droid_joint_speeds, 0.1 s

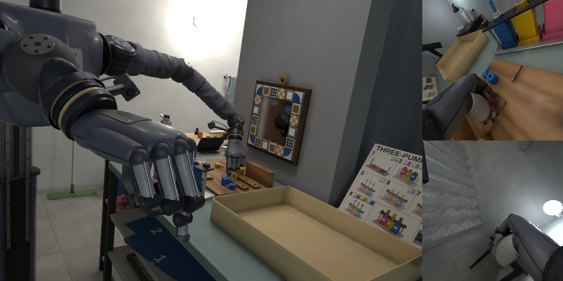R joints 94 62 -97 96 41 -40 61, 688 -331 296, 43 1 -90, 90 -1 43, 0, tips 21 44 80, 18 47 124, 6 44 75, -10 40 66, -22 39 60. L joints 63 86 -107 57 157 -65 -118, 338 621 36, 0 0 -100, -51 86 0, 12, tips 15 -27 125, 15 -66 125, 7 -43 74, -10 -40 66, -22 -39 59. Torso joints 787. Base. Camera 839 -593 456, -43 88 -22, 88 46 12

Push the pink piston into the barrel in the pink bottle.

[0.00, 0.00, 0.00, 0.00, 0.00, 0.00, 0.00, 1.00, 0.000, 0.000, 0.000, 0.000, 0.000, 0.000, 0.000, 0.000, 0.000, 0.000, 0.000, 0.000, 0.000, 0.000, 0.000, -0.01, -0.03, 0.00, -0.04, 0.02, -0.01, -0.01, 0.87, 0.000, 0.000, 0.000, 0.000, 0.000, 0.000, 0.000, 0.000, 0.000, 0.000, 0.000, 0.000, 0.000, 0.000, 0.000, 0.000, 0.000, 0.000, 0.00]
